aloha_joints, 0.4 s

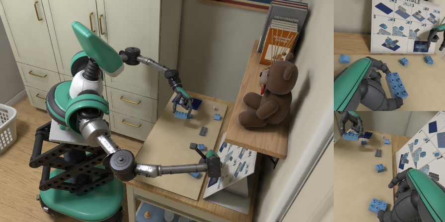R joints 98 69 -65 59 125 -92 -40, 560 -435 96, -29 35 -89, 75 66 2, 36, tips 15 12 124, 15 82 126, 6 43 74, -10 40 66, -22 39 59. L joints 99 36 -78 98 99 -40 43, 560 -90 96, -36 -66 -66, -88 48 1, 37, tips 20 -13 125, 19 -85 125, 6 -45 63, -10 -43 56, -22 -42 51. Torso joints 94. Base. Camera 218 -1163 1057, 18 74 -65, 98 -20 5
[1.729, 0.621, -1.370, 1.707, 1.719, -0.699, 0.745, 0.38, 0.020, -0.013, 0.125, 0.019, -0.085, 0.125, 0.006, -0.045, 0.063, -0.010, -0.043, 0.056, -0.022, -0.042, 0.051, 1.715, 1.211, -1.137, 1.028, 2.175, -1.614, -0.694, 0.37, 0.015, 0.012, 0.124, 0.015, 0.082, 0.126, 0.006, 0.043, 0.074, -0.010, 0.040, 0.066, -0.022, 0.039, 0.059, 0.094, 0.000, 0.000, 0.000]

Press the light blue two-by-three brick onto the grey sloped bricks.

[1.645, 0.666, -1.230, 1.504, 1.950, -0.893, 0.346, 0.22, 0.023, -0.057, 0.111, 0.020, -0.039, 0.112, 0.006, -0.045, 0.063, -0.010, -0.043, 0.055, -0.021, -0.041, 0.052, 1.671, 1.194, -1.139, 0.994, 2.174, -1.588, -0.730, 0.37, 0.015, 0.012, 0.124, 0.015, 0.082, 0.126, 0.006, 0.043, 0.074, -0.010, 0.040, 0.065, -0.021, 0.039, 0.059, 0.094, 0.000, 0.000, 0.000]
